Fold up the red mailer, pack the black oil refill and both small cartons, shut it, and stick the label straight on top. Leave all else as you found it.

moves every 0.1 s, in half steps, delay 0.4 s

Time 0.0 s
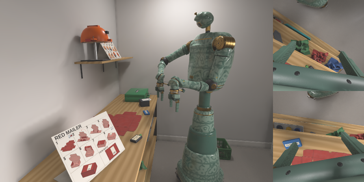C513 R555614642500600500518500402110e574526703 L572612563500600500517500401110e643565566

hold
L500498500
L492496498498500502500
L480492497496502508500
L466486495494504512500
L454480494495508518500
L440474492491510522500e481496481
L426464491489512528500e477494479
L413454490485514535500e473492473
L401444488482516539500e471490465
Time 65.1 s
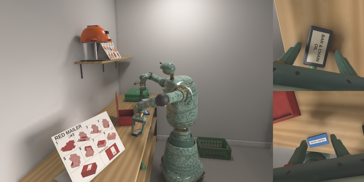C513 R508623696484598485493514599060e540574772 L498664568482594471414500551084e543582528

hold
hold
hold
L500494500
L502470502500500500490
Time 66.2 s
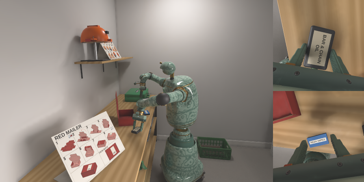C513 R508623696484598485493514599060e541574772 L498658568482594471414499551057e544580528

hold
R504502499502496500504 L499494506500502500500
R511514490510470497500 L485472533500516500500
R520526483519440491505 L467448564500532500500
R523530480525426488500e455476454 L458438583500540500500
R525532480527422488504e451470445 L455440590500542500500
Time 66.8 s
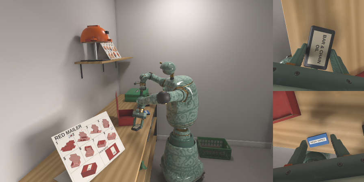C513 R508623696484598485493514599060e541574772 L498654569482594471414500551057e545577528

R525530478527424490500 L455448592500544502500
R525532478527424488504 L453456596500546502500e460470560
R525532478525424488500 L452468600500546502500
R525534480525424488504 L450478600500548500500
R525536478527422488500 L450490602500550500500
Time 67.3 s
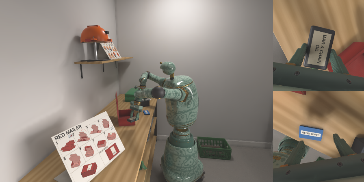C513 R514630691497600499441499581072e532569764 L489641587475594477433500575057e537571537

R525542480527424488504 L452506600502548502500
R524558482525428488500 L458536587502542502500
R520570487521436491500 L466564570502532502500
R511570494511460494500 L480588539500518502500
R505560503 L492600513
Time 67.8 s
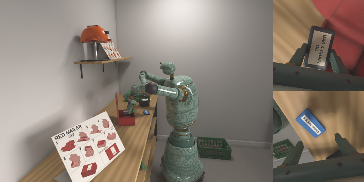C513 R520640686500597523403495522084e519565745 L476636613468594489471501596057e526567554

R503536506500498500500 L500590500
R502512502 L504568497
L504550497
L502538500
L500520500
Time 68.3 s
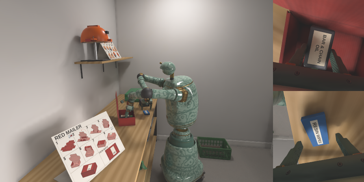C513 R523656684495594534401500484084e511570728 L469655625466594496490501599057e519579565

hold
L502502498500500500500
hold
R500502500500500500496
R499520504
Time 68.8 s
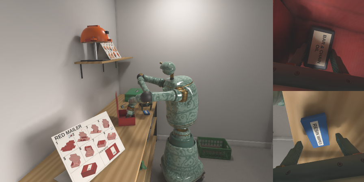C513 R523657684494594534401500484084e510571727 L469665625466594497490500599057e517587566

R497540508
R498542510500502500500
R499530506
R500514502
R502504500498498500497
hold
